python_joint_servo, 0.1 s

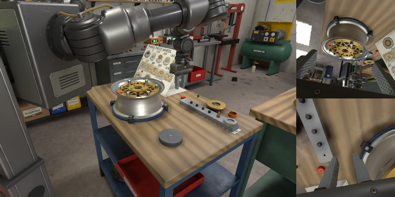R joints 109 43 -123 95 -69 12 81, 541 -372 140, 0 0 -100, -86 51 0, 28. L joints 104 33 -92 89 -66 41 51, 535 110 307, -21 -60 -77, 95 -33 0, 110. Torso joints 795. Base. Camera -295 -621 477, 80 42 -43, 46 -89 -1
right.servo_j([1.895, 0.748, -2.142, 1.656, -1.206, 0.211, 1.418])
right.gripper.move(0.028)
left.servo_j([1.818, 0.568, -1.599, 1.561, -1.147, 0.716, 0.897])
left.gripper.move(0.110)
torso.move(0.795)
base.move(0.000, 0.000, 0.000)

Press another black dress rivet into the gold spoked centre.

right.servo_j([1.816, 0.706, -2.189, 1.445, -1.141, 0.237, 1.268])
left.servo_j([1.819, 0.567, -1.600, 1.560, -1.147, 0.718, 0.896])
